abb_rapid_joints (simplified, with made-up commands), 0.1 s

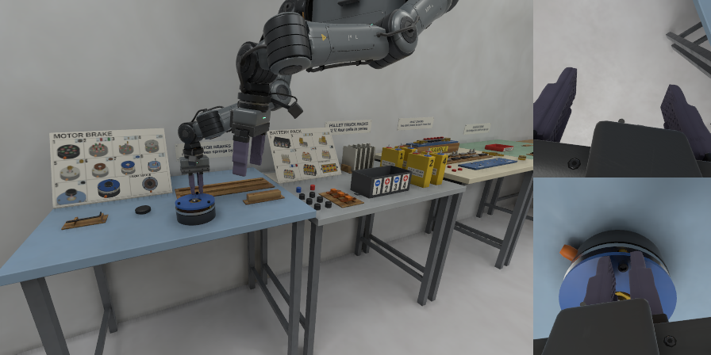R joints 23 -7 23 58 51 -70 49, 488 -349 918, 0 0 -100, -89 45 0, 17. L joints 52 -6 -26 38 -76 -67 28, 587 6 1095, 3 -12 -99, -94 -34 1, 82. Torso joints 702. Base. Camera 984 382 1238, -74 -60 -31, -63 78 0
T_ROB_R: MoveAbsJ [23.0,-7.4,23.3,58.1,50.7,-69.7,48.6], v10, fine, tool0;
T_ROB_R: g_MoveTo 17.2;
T_ROB_L: MoveAbsJ [52.2,-6.0,-26.3,38.2,-76.1,-66.5,27.6], v10, fine, tool0;
T_ROB_L: g_MoveTo 81.9;
Set_torso [701.6];
Set_base [0.0,0.0,0.0];

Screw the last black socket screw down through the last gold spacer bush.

T_ROB_R: MoveAbsJ [19.3,-4.7,17.9,61.1,41.3,-74.3,33.9], v300, fine, tool0;
Set_base [-0.1,-0.2,0.0];
